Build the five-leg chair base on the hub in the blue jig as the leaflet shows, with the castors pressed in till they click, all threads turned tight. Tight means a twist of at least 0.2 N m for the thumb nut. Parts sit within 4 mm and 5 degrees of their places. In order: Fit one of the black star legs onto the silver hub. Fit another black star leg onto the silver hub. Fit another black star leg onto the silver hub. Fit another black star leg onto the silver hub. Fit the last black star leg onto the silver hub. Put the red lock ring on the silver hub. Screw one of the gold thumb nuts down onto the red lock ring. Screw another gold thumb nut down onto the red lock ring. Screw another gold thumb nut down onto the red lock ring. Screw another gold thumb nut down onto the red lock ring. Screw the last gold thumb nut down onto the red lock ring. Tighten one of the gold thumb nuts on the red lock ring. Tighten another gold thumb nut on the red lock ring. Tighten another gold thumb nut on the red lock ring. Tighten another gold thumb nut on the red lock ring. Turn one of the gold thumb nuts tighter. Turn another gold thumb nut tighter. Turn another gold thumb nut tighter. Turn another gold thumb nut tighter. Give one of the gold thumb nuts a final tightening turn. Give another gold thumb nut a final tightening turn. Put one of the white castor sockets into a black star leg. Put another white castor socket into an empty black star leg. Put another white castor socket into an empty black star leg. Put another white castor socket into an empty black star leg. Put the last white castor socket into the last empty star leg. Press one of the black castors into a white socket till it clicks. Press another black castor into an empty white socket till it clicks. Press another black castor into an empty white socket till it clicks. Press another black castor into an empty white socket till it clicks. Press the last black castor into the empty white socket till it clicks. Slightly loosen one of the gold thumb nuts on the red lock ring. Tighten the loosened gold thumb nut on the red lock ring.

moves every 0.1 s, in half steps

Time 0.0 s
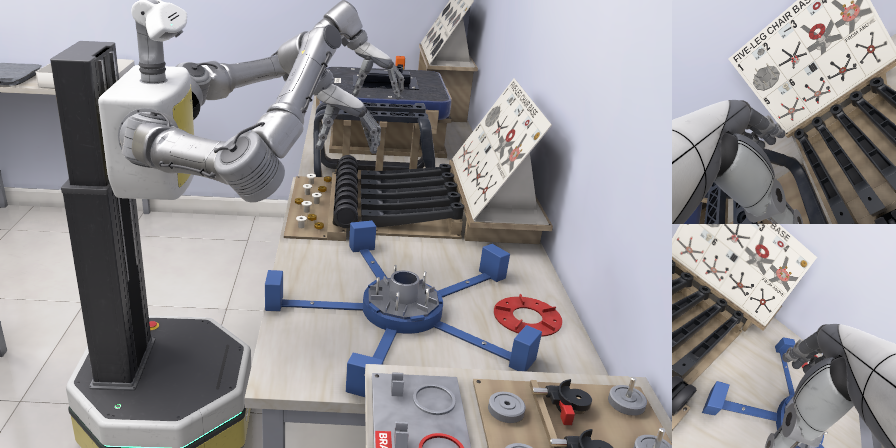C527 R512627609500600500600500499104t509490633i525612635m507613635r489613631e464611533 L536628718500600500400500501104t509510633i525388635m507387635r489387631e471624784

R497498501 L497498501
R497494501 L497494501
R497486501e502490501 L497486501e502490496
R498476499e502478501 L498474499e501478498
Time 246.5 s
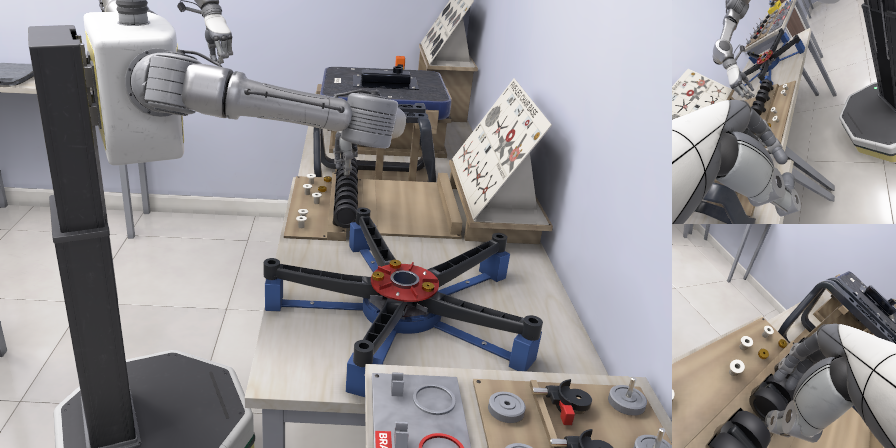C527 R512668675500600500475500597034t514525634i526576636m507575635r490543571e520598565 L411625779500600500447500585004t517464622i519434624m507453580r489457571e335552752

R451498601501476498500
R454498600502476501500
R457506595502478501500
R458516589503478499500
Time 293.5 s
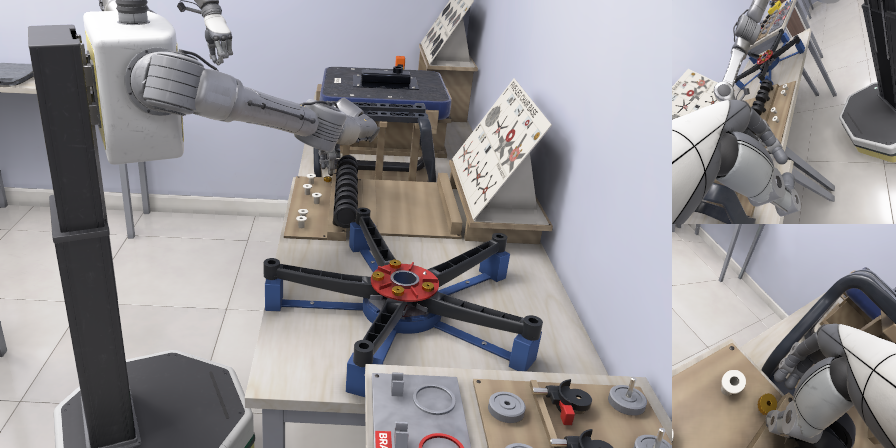C527 R502691724500600500476500597035t514525634i525576635m507576635r489544571e496620619 L411625779500600500447500585004t517464622i519434624m507453580r489457571e335552752

R497526496
R497524496
R499520497r500500501
R500526496
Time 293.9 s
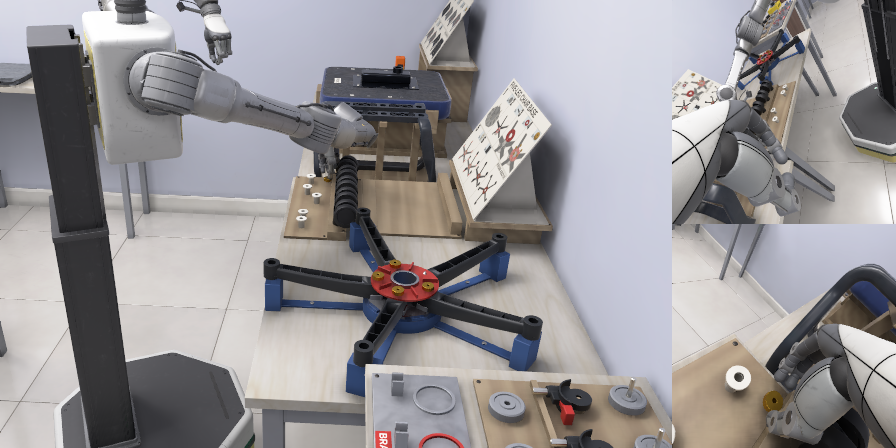C527 R502693724500600500477500597035t514525634i525576635m507576635r489544571e493622620 L411625779500600500447500585004t517464622i519434624m507453580r489457571e335552752

R500528496
R500526496502500501500
R500526496t500501501
hold
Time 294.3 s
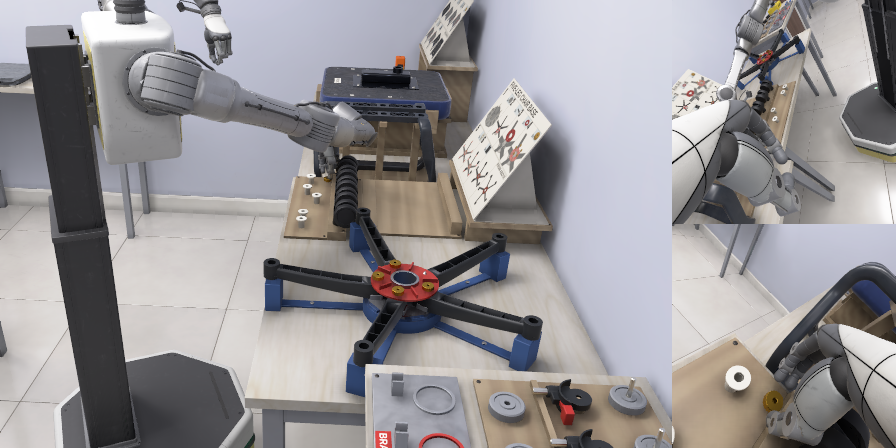C527 R502693724501600498477502597035t514525633i525576635m507576635r489544572e493621621 L411625779500600500447500585004t517464622i519434624m507453580r489457571e335552752

Rt500500501i500499500m500498500
Rt500503501i500495500m500495500
Rm500495500
Ri500495500m500495500
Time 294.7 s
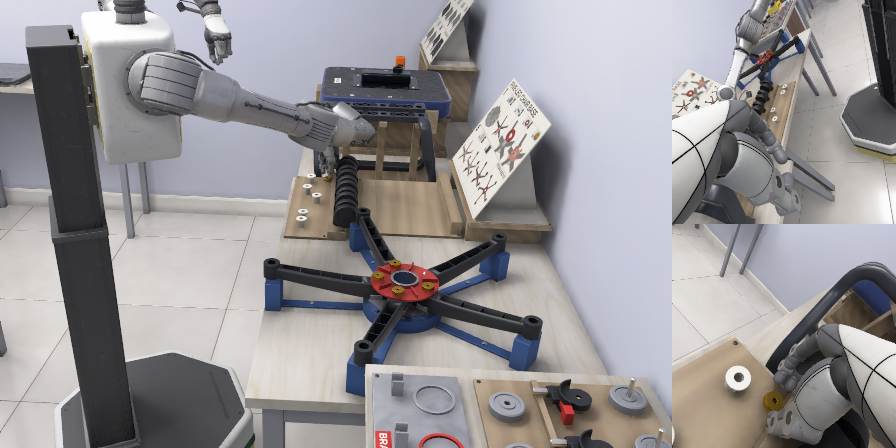C527 R502693724501600498477502597031t514525634i525572635m507572635r489544572e493621622 L411625779500600500447500585004t517464622i519434624m507453580r489457571e335552752

Ri500495500m500495500
Rt501504500i500495500m500495500
Ri500495500m500494500
Ri500495500m500494500
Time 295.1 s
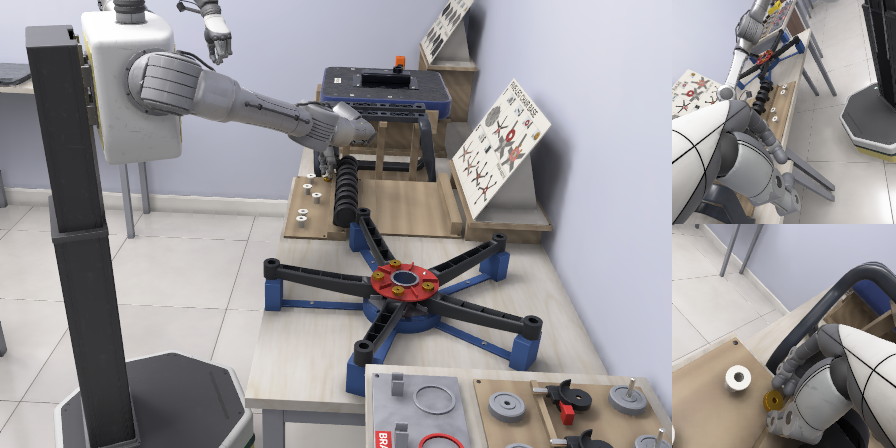C527 R502693724501600498477502597024t514525634i525566635m507565636r489544572e493621622 L411625779500600500447500585004t517464622i519434624m507453580r489457571e335552752

Ri500495500m500494500
Rt501504501i500495500m500494500
Ri500495500m500494500
Rt501505501i500495500m500494500
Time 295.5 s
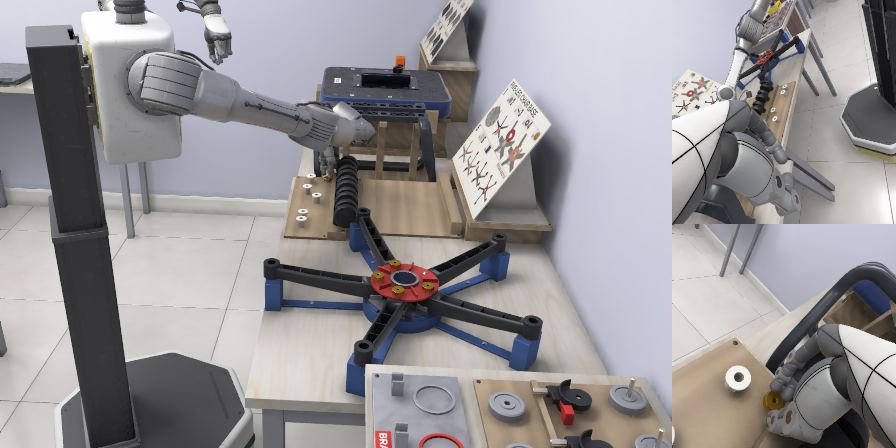C527 R502693724501600498477502597017t514525634i525560636m507558636r489544572e493621622 L411625779500600500447500585004t517464622i519434624m507453580r489457571e335552752

Rt501506500i500494500
Rt501508500
Rt501509500
hold
Rt502510500
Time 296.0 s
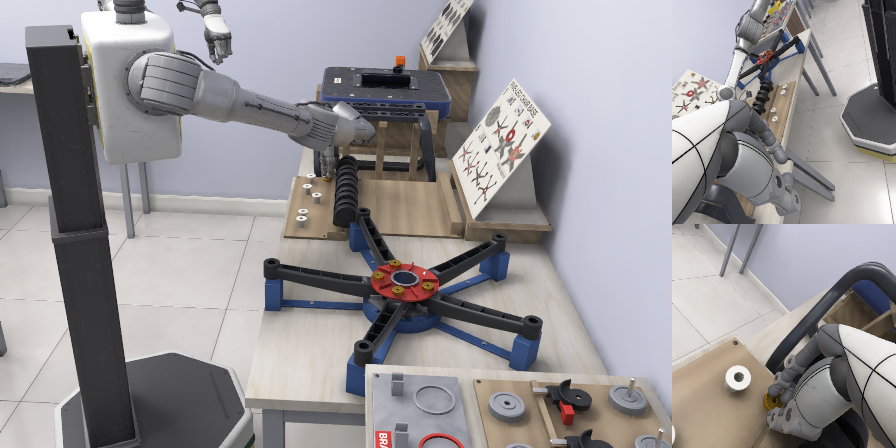C527 R502693724501600498477502597012t515527635i525555636m507555636r489544572e493621622 L411625779500600500447500585004t517464622i519434624m507453580r489457571e335552752

Rt502511500
Rt502512499
Rt502514499
R500526496t503515499
R500508496
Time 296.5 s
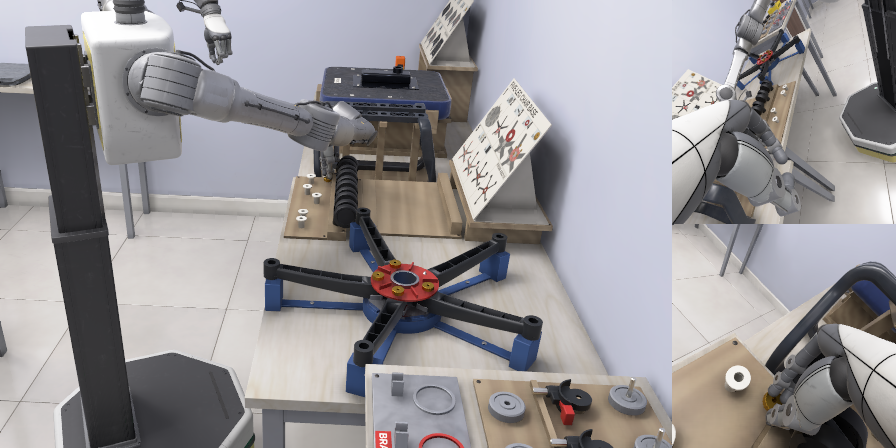C527 R502693724501600498477502597010t515528637i525554636m507555636r489544572e493621622 L411625779500600500447500585004t517464622i519434624m507453580r489457571e335552752

R499482497t503517498
R498444499t502514497i500499499m500499499r500500499
R497408494t501510497i499497499m499497498r500500498
R498396483502492501500t501511496i499495498m499495497r500500497
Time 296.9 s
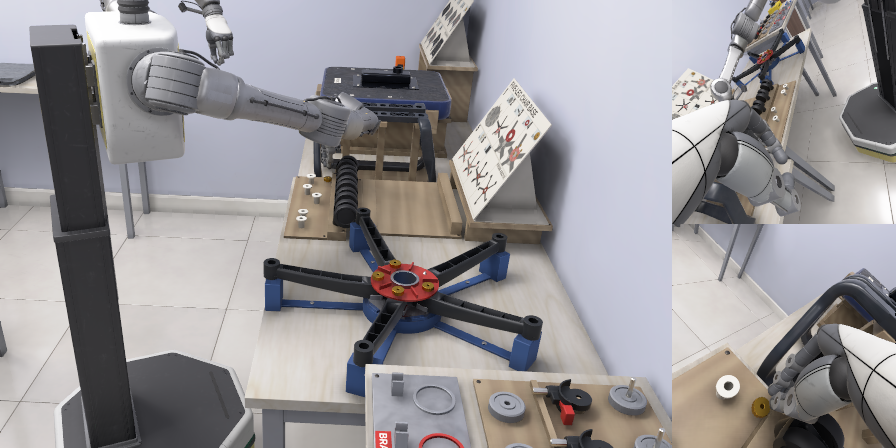C527 R503683725500600500477500597000t517544634i526555635m507554635r489544571e499615617 L412625780500600500447500585004t517464622i519434624m507453580r489457571e335552752

R505402471502478501500t500504498i499498499m500498499r500500497
R517434443500452500500t500503499m500499500r500500497
R528468415499426502500t500503499r500500497
R533490399498414504500r500501497
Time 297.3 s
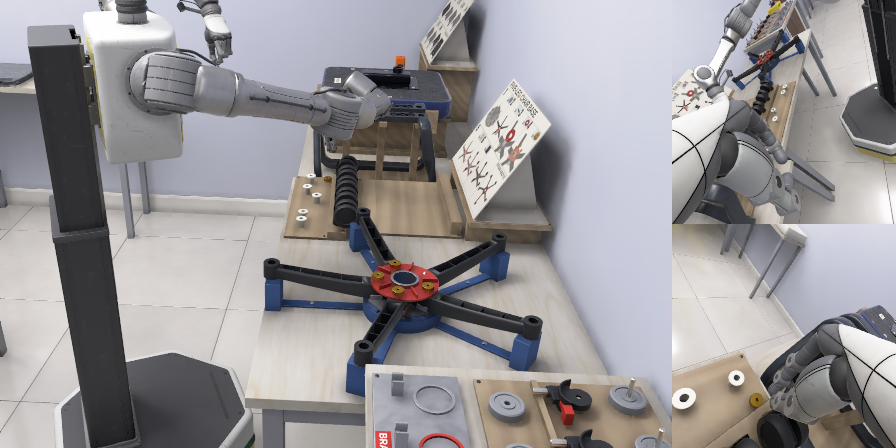C527 R506669713501600500447500584000t517544634i525555635m507553635r489544567e505610611 L411625779500600500447500585004t517464622i519434624m507453580r489457571e335552752

R533496395499410502500
R531498394499408502500
R531496394497408501500
R531496394497408501500
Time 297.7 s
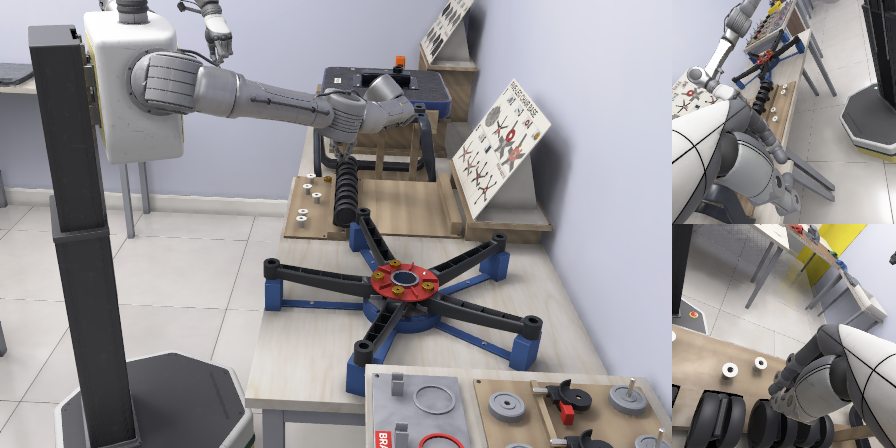C527 R513669692501600502406500533000t517544634i525555635m507553635r489545565e507609608 L411625779500600500447500585004t517464622i519434624m507453580r489457571e335552752

R534498393496408500500
R534498393496408500500
R531496394495410502500
R532496392496408500500
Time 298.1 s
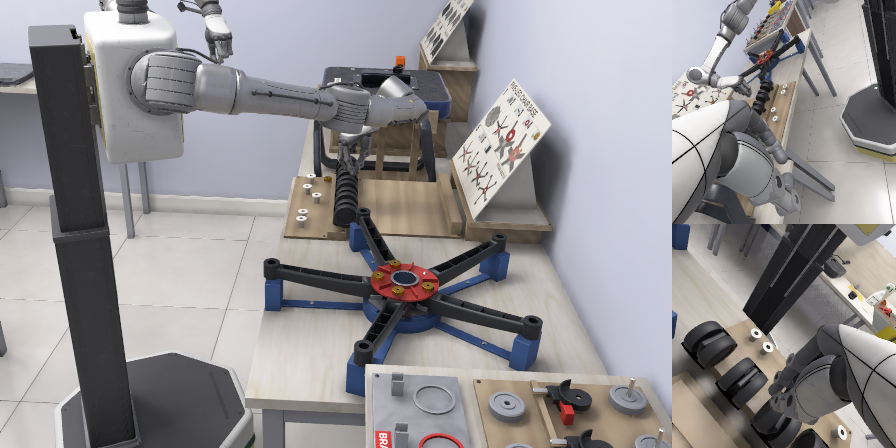C527 R521669670500600502406501467000t517544634i525555635m507553635r489545565e510604606 L411625779500600500447500585004t517464622i519434624m507453580r489457571e335552752

R533496395496408500500e523458471
R533496395496410500500e527432463
R534496393496410500500e528418458
R535496391496408500500e524428447
